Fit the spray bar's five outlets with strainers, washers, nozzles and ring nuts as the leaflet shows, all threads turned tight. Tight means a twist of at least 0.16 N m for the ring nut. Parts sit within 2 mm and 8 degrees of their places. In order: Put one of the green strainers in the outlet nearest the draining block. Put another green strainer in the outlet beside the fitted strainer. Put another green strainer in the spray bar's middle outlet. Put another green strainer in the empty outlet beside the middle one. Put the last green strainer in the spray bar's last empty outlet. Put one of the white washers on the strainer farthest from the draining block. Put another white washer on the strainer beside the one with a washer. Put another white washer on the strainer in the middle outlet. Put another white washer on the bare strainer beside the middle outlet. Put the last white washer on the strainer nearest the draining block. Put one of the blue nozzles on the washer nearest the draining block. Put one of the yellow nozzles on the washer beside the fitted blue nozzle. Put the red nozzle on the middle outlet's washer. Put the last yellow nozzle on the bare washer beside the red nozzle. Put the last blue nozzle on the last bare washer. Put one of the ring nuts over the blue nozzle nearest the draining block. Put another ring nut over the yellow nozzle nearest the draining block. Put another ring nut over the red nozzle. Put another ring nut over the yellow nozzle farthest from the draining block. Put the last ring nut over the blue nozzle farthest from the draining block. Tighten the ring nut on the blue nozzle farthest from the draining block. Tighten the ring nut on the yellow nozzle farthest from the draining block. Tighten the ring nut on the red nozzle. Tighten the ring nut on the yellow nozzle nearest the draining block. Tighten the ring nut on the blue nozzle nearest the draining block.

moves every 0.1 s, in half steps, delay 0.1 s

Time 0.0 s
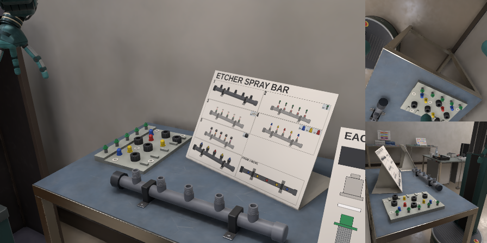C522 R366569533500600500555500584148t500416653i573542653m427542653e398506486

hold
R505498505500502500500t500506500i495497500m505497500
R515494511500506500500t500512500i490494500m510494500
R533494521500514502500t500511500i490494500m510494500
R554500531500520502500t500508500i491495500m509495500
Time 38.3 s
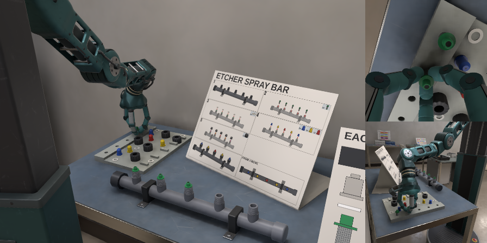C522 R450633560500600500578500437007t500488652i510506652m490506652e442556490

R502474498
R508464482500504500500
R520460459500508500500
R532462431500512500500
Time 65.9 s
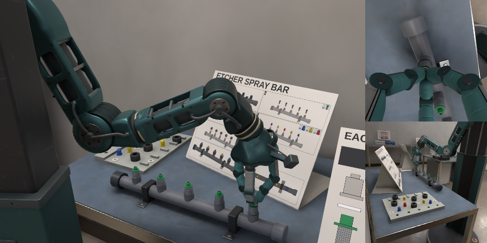C522 R532617418500600500401500487004t500489652i508505652m490506652e452575428

R500476500
R500472500
R500482500
hold
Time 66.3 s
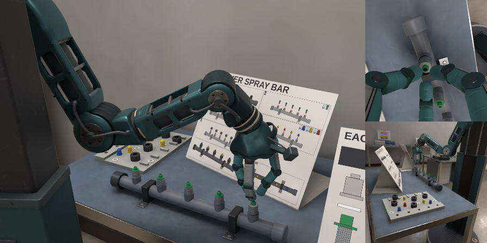C522 R532612418501600500401501487013t500485652i513507653m487507653e453575427

R500500500
hold
R498498502
R494494510500498500500
R490492521500496500500
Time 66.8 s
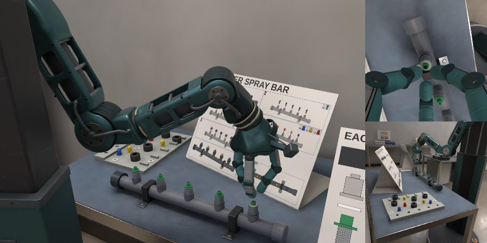C522 R532611419500600500401500487013t500485652i513507653m487507653e453575427

R480494539500490500500
R470498560500484500500
R461502580500480498500
R451504595499476496500
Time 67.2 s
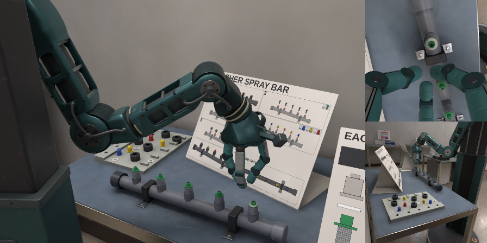C522 R527610429501600500402501478013t500485652i513507653m487507653e450576430

R446506606499470496500
R443508613500466498500
R444510617500462498500
R444512617502462498500
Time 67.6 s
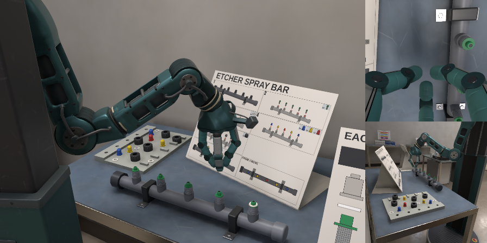C522 R517612449503600499409503460013t500485652i513507653m487507653e438580435

R446512616502462498500
R444512617502460498500
R446512618502460498500
R446514618503462497500
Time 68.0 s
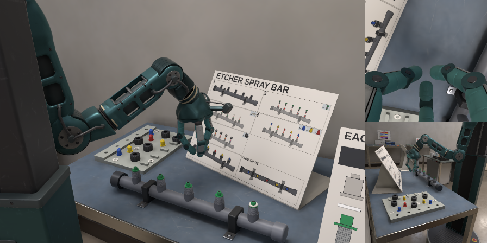C522 R503614477506600500427504432013t500485652i513507653m487507653e432581438

R449514620503462497500
R451514620503464497500
R453514621503466497500
R456514623503466497500
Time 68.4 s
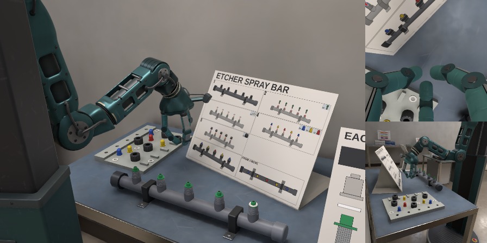C522 R493617499508600502445506417013t500485652i513507653m487507653e431580442

R456514623503468497500
R457516622503472497500
R457516622504474499500
R458516624506476499500
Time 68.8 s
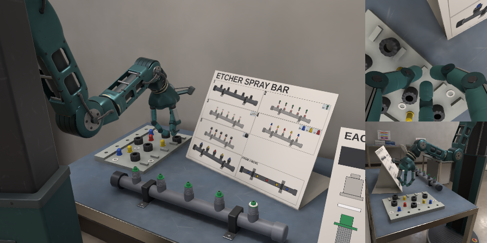C522 R482621528510599505469508405013t500485652i513507653m487507653e435578453

R460516624505478497500
R461518621505480497500
R465516612504482499500
R471516599504486499500
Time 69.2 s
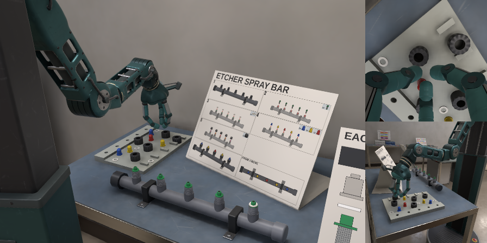C522 R474624551511599509483511402013t500485652i513507653m487507653e438572469

R477514579504490499500
R484512557504494499500
R491510535504496499500
R496510517
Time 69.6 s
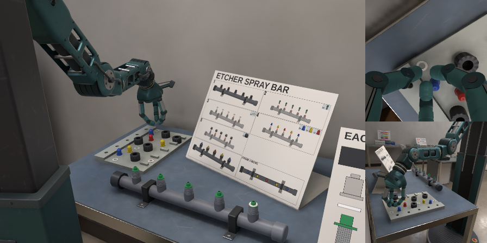C522 R468628569511599511491512401013t500485652i513507653m487507653e439563483

R499508504
hold
hold
hold
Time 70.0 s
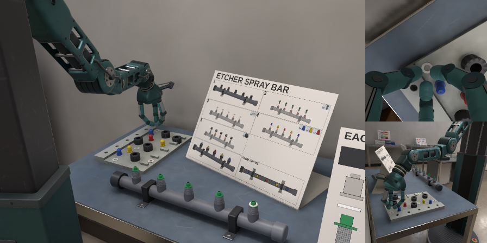C522 R467629571510599512492513401013t500485652i513507653m487507653e439562485

R502490502500500498500t500502500i497498500m503499500
R502482502499500496500t500505500i495497500m504497500
R505486503496500491500m505497500
R507500505493500487500t500505500i495497499m505497499
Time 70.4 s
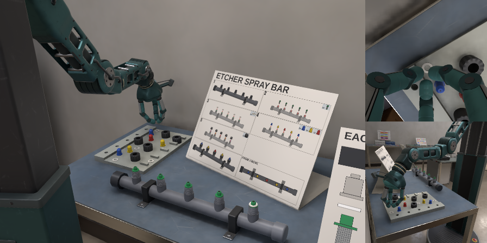C522 R468627571513598512492513401006t500488652i510506653m490506653e439562485

R505508505495500489500t500504500i495497499m505497499
R500514502t500505500m504498500
Rt500502499m503499499
Rt500505498i494496497m506497497
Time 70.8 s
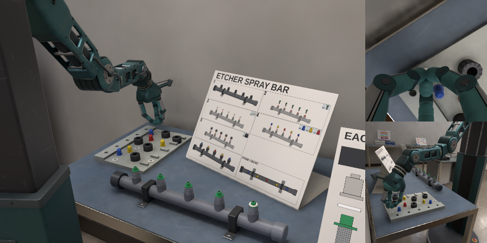C522 R469629571519598509493510401000t500492653i507504653m493504654e438560487

Rm506496496
Rt500505498
R500504500i494496497
R500516500
R502526500
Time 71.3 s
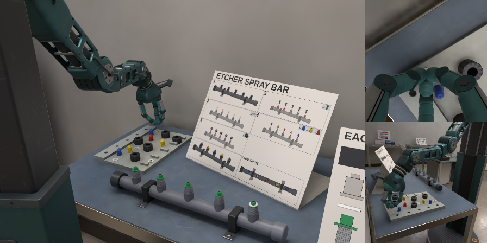C522 R469629571519598509493511401000t500492653i507504653m493504653e438560487

R502528498
R500524498
R500516500
R500510500
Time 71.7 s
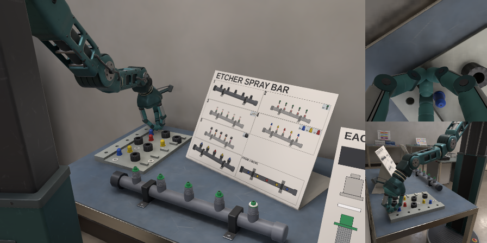C522 R469635571519598509493510401000t500492653i507504653m493504653e439559489

R503506495
R508506490
R511506487
R511506485t500504498
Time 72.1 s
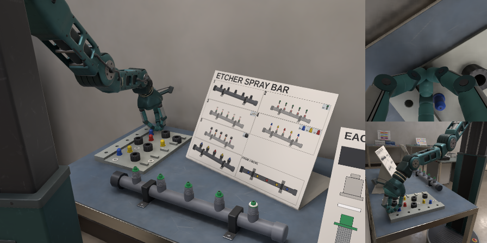C522 R470635571519598510493511401000t500492653i507504653m494504652e439559489

R508502488
R505496493m505497498
R502486498i494497497
R500476502m505497497
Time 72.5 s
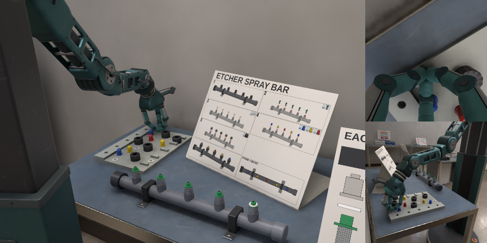C522 R471635569519598509493511401000t500492653i507504653m493504653e439560486

R500470500
R500470498
R500482498
R500494500
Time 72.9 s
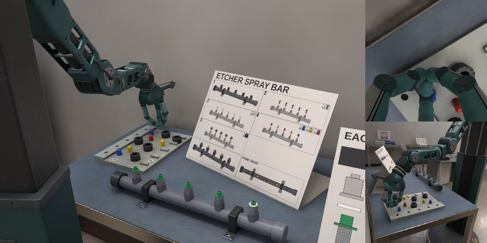C522 R471629569519598509493511401000t500492653i507504653m493504653e439562485

hold
hold
hold
R500486500
R500470500t500501498i498499497m502499498
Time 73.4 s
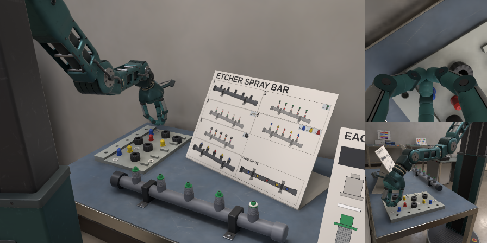C522 R471628569519598509493510401000t500492653i507504653m493504653e439562484

R500450500t500495499i503502498m497502499
R503438497497498497500t500492500i507504500m493504500
R516448490492484481500i507504500
R533468480486466464500t500496500
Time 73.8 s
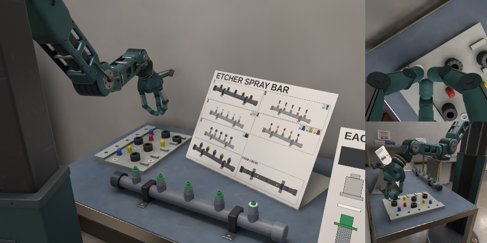C522 R472617568521597509495510401009t500486652i511506652m489506652e438563483

R546486475480448447500i502501500
R554492478475436436500t500501500
R552492486473432432500t500501500
R545484498473430432500
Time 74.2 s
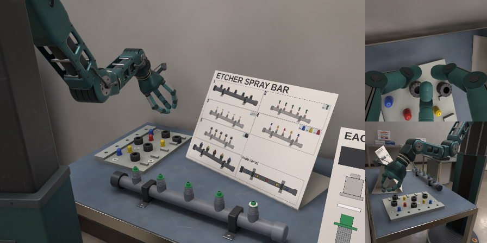C522 R483614564555583510535489407015t500484652i514508652m486508653e437566479

R535476511473428432500
R525472519473428434500
R512470528473428434500
R500470535473428434500
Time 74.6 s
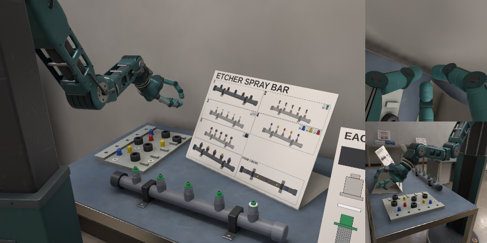C522 R491608567578552534561448440015t500485652i514508652m486508653e435569475

R486470540473428434500
R475474543472426437500
R462480543472426437500
R456486543472426439500
